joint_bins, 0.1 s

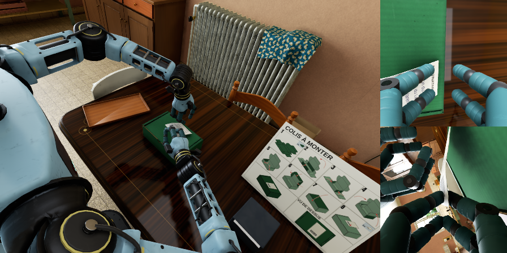R joints 51 47 -86 107 13 6 -116, 468 30 136, 37 91 -19, -41 -2 -91, 0, tips 18 -5 130, 19 5 131, -19 4 130, -19 -6 130. L joints 94 19 -105 77 -94 72 64, 571 66 133, 21 2 -98, 98 6 21, 22, tips 18 19 131, 19 -19 131, -19 -19 131, -19 19 131. Torso joints 677. Base. Camera 125 -350 715, 53 44 -72, 73 -67 13

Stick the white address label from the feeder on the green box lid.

128 128 128 128 128 128 128 0 128 128 128 128 128 128 128 128 128 128 128 128 128 128 128 128 128 128 128 50 128 128 128 128 128 128 128 128 128 128 128 128 128 128 128 128
